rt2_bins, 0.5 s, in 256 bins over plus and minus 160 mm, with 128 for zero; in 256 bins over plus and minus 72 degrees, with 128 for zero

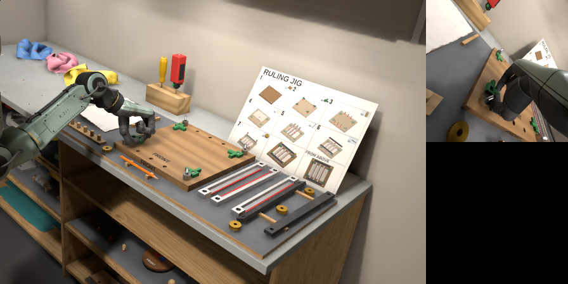R 540 -11 797, 14 -24 -96, 98 -7 16, 1, tips 23 40 129, 25 66 131, 8 54 76, -13 52 67. Base. Camera -309 -937 1406, 72 55 -42, 64 -76 12

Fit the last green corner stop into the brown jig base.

0 128 128 126 128 128 128 255 129 127 129 128 129 129 128 128 128 128 128 128 128 128 128
